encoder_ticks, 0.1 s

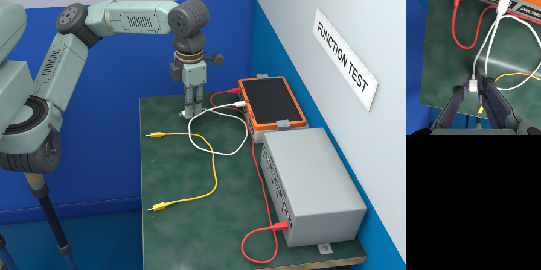R joints -89 111 65 110 61 104 -59, 578 185 43, 0 0 -100, 49 -87 0, 16. Torso joints 619. Base. Camera 698 -650 685, -8 75 -66, 99 10 0
1036,3314,2783,3301,2737,3235,1374,16,619,0,0,2048

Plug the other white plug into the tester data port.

1107,3329,2748,3251,2719,3282,1508,0,619,0,0,2048
